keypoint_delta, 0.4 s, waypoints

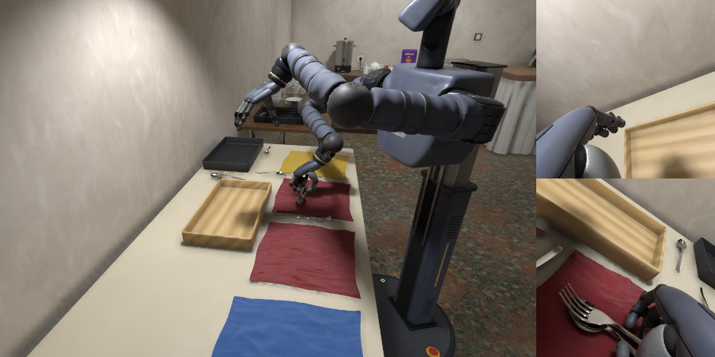R 135 588 1069, 3 99 -12, -98 5 21, 8, tips 18 31 107, 18 64 108, 7 44 74, -10 41 65, -22 39 59. L -33 279 947, 0 100 0, 98 0 18, 96, tips 15 12 123, 21 -106 124, 4 -106 125, -13 -107 122, -28 -104 102. Base. Camera 1409, 0 44 90, 100 1 0

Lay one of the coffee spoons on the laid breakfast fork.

R488477503524496497516502498t500500500i500500500m500500500r500499501l501500501 L500500500
